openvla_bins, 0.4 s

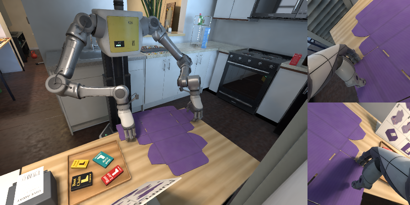R -138 164 800, -14 69 71, 38 69 -61, 65, tips 12 10 134, 25 91 135, 7 91 135, -11 92 131. L 251 86 959, -15 69 71, -38 -70 60, 65, tips 12 -10 134, 25 -91 135, 6 -92 135, -11 -92 131. Base. Camera 1397, 5 -84 -53

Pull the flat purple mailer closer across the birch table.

130 118 124 123 141 111 147 128 131 128 128 126 128 128 125 128 128 126 128 129 122 116 126 127 129 158 128 128 128 128 128 128 128 128 128 128 128 128 128 128 128
